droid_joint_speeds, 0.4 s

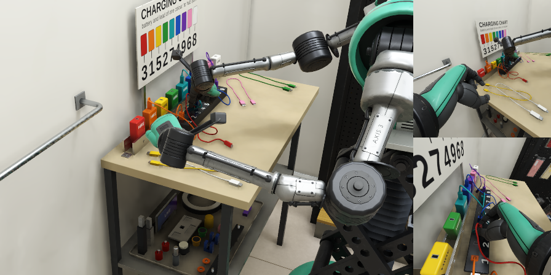R joints 56 -5 -58 47 -4 -103 150, 604 -92 64, 47 -12 -87, -20 -98 3, 0, tips 11 38 125, 16 59 126, 7 44 65, -10 42 58, -22 41 53. L joints 0 51 8 96 112 -62 -40, 456 299 162, 5 -62 -78, -78 46 -42, 14, tips 15 -26 125, 15 -67 126, 7 -44 74, -10 -40 66, -21 -39 60. Torso joints 309. Base. Camera 17 1188 744, 33 -80 -50, -91 -40 4

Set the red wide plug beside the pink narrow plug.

[-0.10, 0.21, -0.17, 0.47, 0.14, -0.24, 0.11, 1.00, 0.001, -0.001, 0.001, 0.000, 0.000, 0.000, 0.000, 0.002, -0.003, 0.000, 0.000, 0.000, 0.000, 0.000, 0.000, 0.00, 0.00, 0.00, 0.00, 0.00, 0.00, 0.00, 0.85, 0.000, 0.000, 0.000, 0.000, 0.000, 0.000, 0.000, 0.000, 0.000, 0.000, 0.000, 0.000, 0.000, 0.000, 0.000, -0.001, 0.000, 0.000, 0.000]
